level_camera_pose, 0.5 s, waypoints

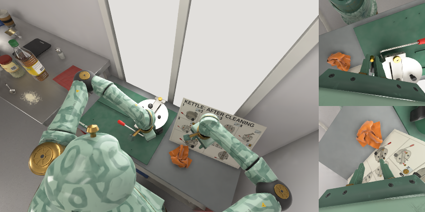R 214 797 283, 1 100 1, -52 0 85, 44. L -45 822 319, 0 100 0, -51 0 86, 13. Base. Camera 966, 2 85 53, 100 -2 0
R554699321501600501448500585044 L489705330500600500449500586013 B500500500

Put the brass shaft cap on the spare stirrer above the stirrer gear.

R553699321500600500447500585044 L491686352500600500450500586000
